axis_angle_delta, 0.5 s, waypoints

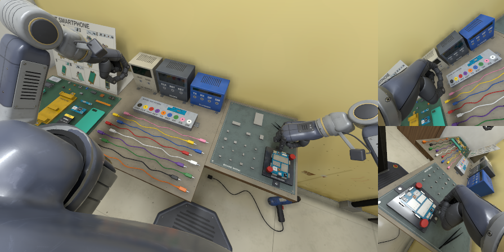R 463 -200 53, 0 1 -100, -16 99 1, 0, tips 21 44 80, 17 48 125, 6 44 74, -10 40 66, -22 39 60. L 390 391 235, 0 0 -100, -100 0 0, 0, tips 17 -42 104, 21 -52 106, 7 -44 61, -10 -43 55, -22 -42 50. Base. Camera 99 28 566, 52 21 -83, 37 -93 0

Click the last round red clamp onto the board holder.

right position: 0.0 0.0 0.0; rotation: 1.00 0.01 0.05 0.1; thumb: 0.0 0.0 0.0; index: 0.0 0.1 0.0; middle: 0.0 0.0 0.0; ring: 0.0 0.0 0.0; little: 0.0 0.0 0.1
left position: 0.0 0.3 0.1; rotation: 0.72 -0.19 -0.67 0.7; gripper: 0.0; thumb: 0.3 -1.5 -1.1; index: 0.2 1.4 -1.1; middle: -0.1 0.0 0.5; ring: 0.0 0.2 0.4; little: 0.1 0.2 0.4
base: 0.0 0.0 0.0
